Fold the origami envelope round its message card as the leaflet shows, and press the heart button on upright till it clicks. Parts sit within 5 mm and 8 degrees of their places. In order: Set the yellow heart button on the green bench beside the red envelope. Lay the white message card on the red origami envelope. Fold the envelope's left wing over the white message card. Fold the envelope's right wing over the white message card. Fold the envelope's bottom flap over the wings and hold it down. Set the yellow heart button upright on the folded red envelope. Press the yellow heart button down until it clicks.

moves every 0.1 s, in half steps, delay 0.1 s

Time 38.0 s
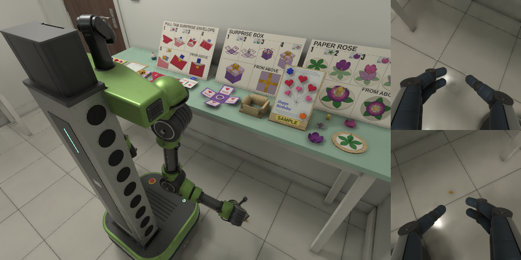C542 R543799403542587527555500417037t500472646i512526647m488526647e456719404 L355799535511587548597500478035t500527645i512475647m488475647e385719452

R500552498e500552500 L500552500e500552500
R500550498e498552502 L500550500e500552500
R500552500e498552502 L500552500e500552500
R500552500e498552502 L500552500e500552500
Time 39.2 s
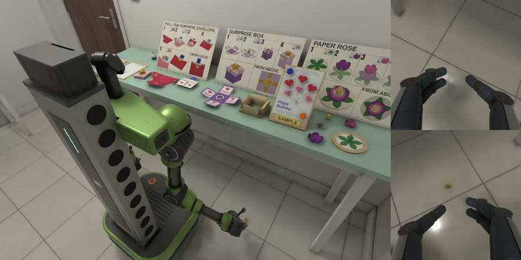C542 R543826403542587527555500417037t500472646i512526647m488526647e456746404 L355827535511587548597500478035t500527645i512475647m488475647e385746452

R500552500e498552502 L500552500e500552500
R500548500e498552502 L500548500e502552498
R500540500e496552504 L500540500e504552496
R500532500e494544503 L500532500e504544496
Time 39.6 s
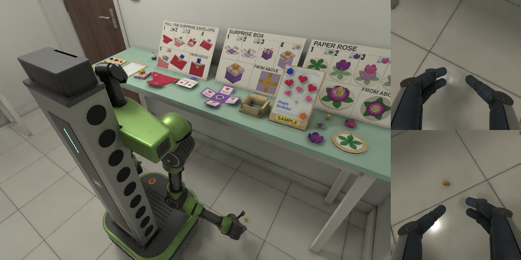C542 R543835403542587527555500417037t500472646i512526647m488526647e456756404 L355836535511587548597500478035t500527645i512475647m488475647e385756452

R498524500e496530502 L500524500e502530498
R500514500e498516502 Le502516498
L500508498
hold
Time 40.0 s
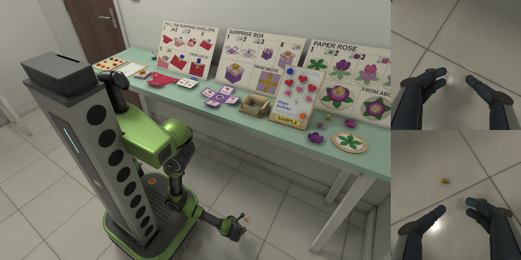C542 R543840403542587527555500417037t500472646i512526647m488526647e455762405 L355840535511587548597500478035t500527645i512475647m488475647e386762452

hold
hold
R520518536504500498500
R542534573506500497500
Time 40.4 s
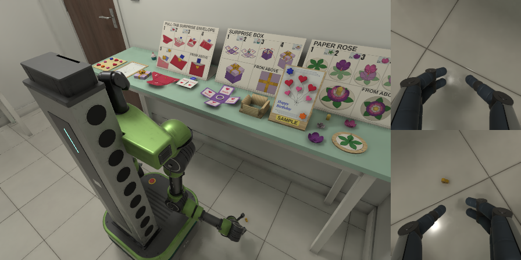C542 R543840403542587527555500417037t500472646i512526647m488526647e455762405 L355841535511587548597500477035t500527645i512475647m488475647e386762452

R557544601508498497500
R560546607510498497500
R560546609510498497500
R557546603510498497500
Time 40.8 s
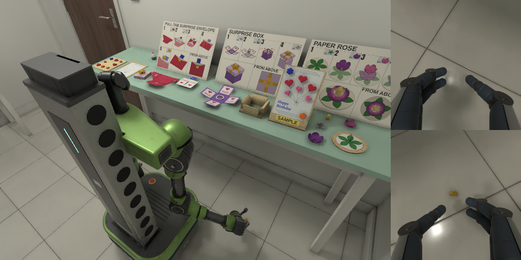C542 R551847417543585531556502417037t500472646i512526647m488526647e461763401 L355841535511587548597500478035t500527645i512475647m488475647e386762452

R544540575506498497500
R528534541
R513530513
R502526502
